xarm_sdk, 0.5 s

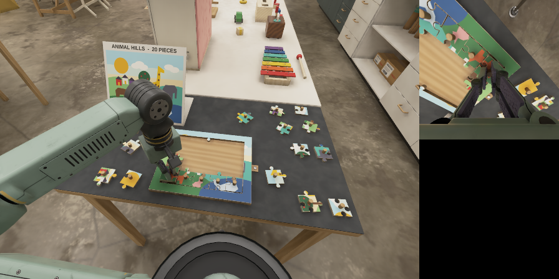R 515 172 46, 0 0 -100, -67 74 0, 8. Base. Camera 233 12 529, 65 10 -75, 15 -99 0
arm.set_servo_cartesian([515.3, 171.9, 45.9, -179.9, -0.1, -137.6])
arm.set_gripper_position(55)
base.move(0.0, 0.0, 0.0)

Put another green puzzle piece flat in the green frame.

arm.set_servo_cartesian([515.4, 172.0, 42.3, -179.9, -0.1, -138.1])
arm.set_gripper_position(1)
base.move(0.1, 0.0, 0.0)
